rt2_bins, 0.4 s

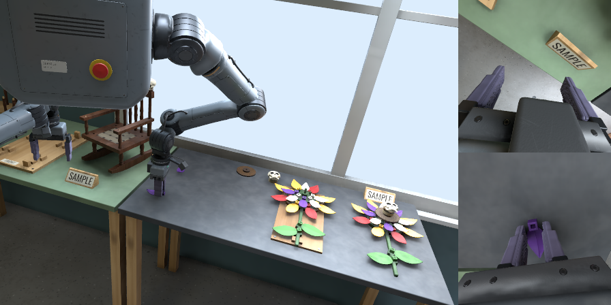R 201 -200 17, 0 0 -100, -96 28 0, 27. L 250 170 123, 0 0 -100, 0 -100 0, 94. Base. Camera -874 -181 739, 87 -21 -45, -17 -98 13

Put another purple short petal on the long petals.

0 128 128 128 128 128 127 228 128 128 128 128 128 128 0 128 128 128
